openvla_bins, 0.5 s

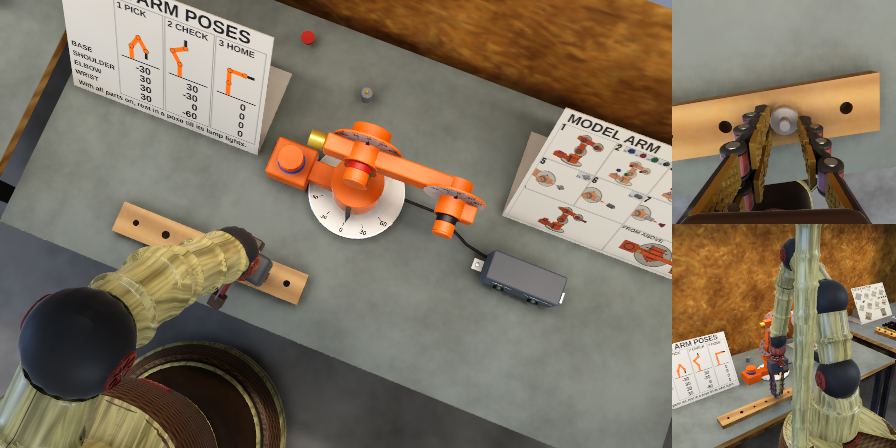R -162 90 1367, 0 17 99, 88 48 -8, 26. Base. Camera 1417, 0 -17 -99

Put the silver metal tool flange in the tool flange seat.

128 128 128 128 128 128 1 128 128 128
